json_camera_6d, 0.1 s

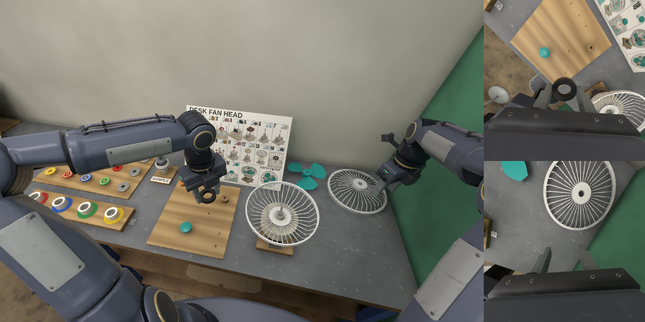R 450 91 668, 0 70 71, 95 -23 22, 52. L -98 94 602, 0 70 71, 84 -38 38, 47. Base. Camera 712, 0 -70 -71
{"right": {"position": [0.450, 0.091, 0.668], "rotation": [-0.313, -0.674, 0.669, 0.950, -0.225, 0.217], "gripper": 0.052}, "left": {"position": [-0.098, 0.094, 0.602], "rotation": [-0.540, -0.599, 0.591, 0.842, -0.381, 0.383], "gripper": 0.047}, "base": [0.000, 0.000, 0.000]}

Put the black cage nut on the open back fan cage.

{"right": {"position": [0.451, 0.091, 0.668], "rotation": [-0.313, -0.674, 0.669, 0.950, -0.225, 0.218], "gripper": 0.052}, "left": {"position": [-0.042, 0.096, 0.599], "rotation": [-0.663, -0.532, 0.527, 0.749, -0.474, 0.464], "gripper": 0.037}, "base": [0.000, 0.000, 0.000]}
